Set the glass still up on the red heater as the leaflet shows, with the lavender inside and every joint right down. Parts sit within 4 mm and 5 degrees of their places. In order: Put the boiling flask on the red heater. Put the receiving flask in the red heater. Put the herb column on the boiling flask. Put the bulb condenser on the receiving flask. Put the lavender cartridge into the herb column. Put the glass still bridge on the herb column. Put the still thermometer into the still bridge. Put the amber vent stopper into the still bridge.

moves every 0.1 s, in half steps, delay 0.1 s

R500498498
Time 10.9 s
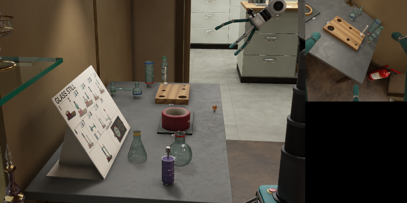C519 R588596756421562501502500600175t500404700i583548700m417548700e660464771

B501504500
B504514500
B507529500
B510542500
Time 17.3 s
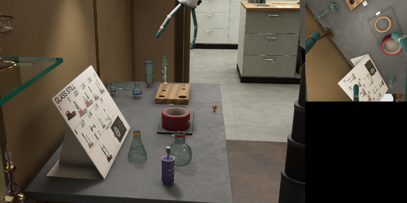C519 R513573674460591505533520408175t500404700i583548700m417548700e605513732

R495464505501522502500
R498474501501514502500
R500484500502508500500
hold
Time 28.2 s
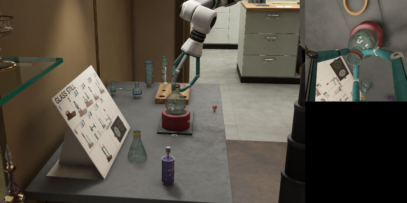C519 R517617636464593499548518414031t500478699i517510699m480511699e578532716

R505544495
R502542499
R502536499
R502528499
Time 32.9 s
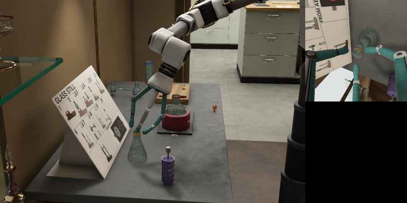C519 R481633567454586478576525440042t500473700i524514699m476514699e546548664

R500524498t500508498i491495498m508495498
Rt500501500i499499500m500499500
Rt500498501i502501501m499500501
Rt500500501i501500501m499501501
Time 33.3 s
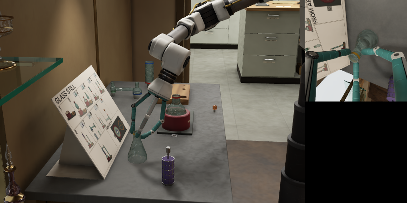C519 R481637566454586478576525440031t500478699i519511699m480511698e547550662

R502500499t500504501i497498501m506497501
Rt500505500m508495500
Rt500505500i496498500m503498500
Rt500501500i499499500
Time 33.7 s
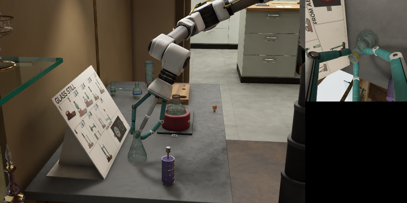C519 R481637566454586478576525440026t500481700i517510700m484509700e547551662

Rt500506498i494496498m505497498
Rt500509497i489493496m512493496
Rt500506498i493496498m508496498
Rt500506498i492496497m508495497
Rt500507498m508494497
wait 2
R502478500
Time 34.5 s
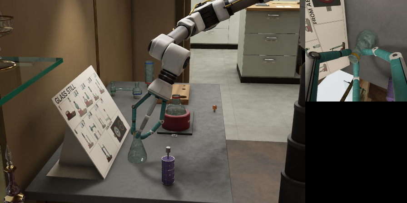C519 R481637566454586478576525440024t500482699i516509699m485509699e547551662

R502458507500502500500
R501438531500508498500
R502426558500514498500
R503422589501518496500t500507498i494496498m509493497e508454576
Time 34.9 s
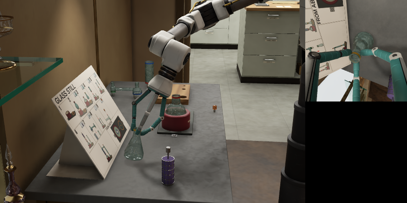C519 R481633568454586478575525439022t500482699i515509698m485509699e547549664

R505424613501520496500t500508497i493495498m510492496e517452591
R506428625501522494500t500509497i491494497m511491496e523452597
R506432631501524494500e531456598
R508436632501524494500e538460596
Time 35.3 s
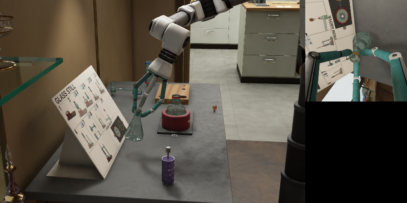C519 R481621584454587483569524432022t500482699i515509699m485509699e549542677

R512440633501524494500e544460596
R518446634501524494500e551460595
R526450636501522494500
R536458637501522494500
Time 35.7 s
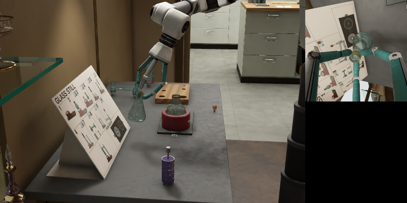C519 R482613603454588488562522425022t500482699i515509699m486509699e555535692

R547464635501524494500
R558472632501524494500m511490495
R569480627501524494500
R579488621503524497500e593474583
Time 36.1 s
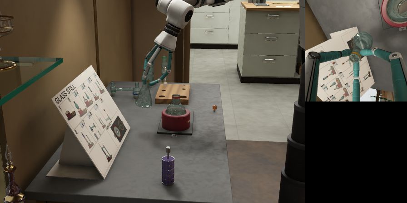C519 R489607627456590495551520417022t500482699i515509699m486509699e566531707

R588498617503524495500e596474578
R594508612501524494500
R597518607501524494500
R598534603501522494500
